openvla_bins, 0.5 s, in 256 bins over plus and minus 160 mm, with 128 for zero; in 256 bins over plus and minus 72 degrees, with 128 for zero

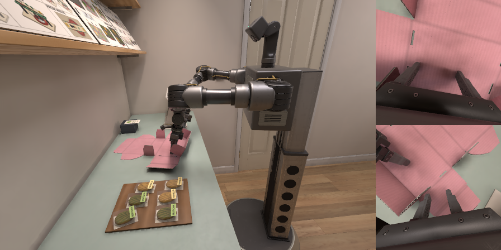R -60 27 1240, -31 93 18, -75 -36 55, 38. L -89 145 1089, -17 90 40, 15 -37 91, 89. Base. Camera 552, -5 -93 -37

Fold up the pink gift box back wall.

88 126 148 142 112 99 172 128 128 128 128 128 128 208 128 128 128
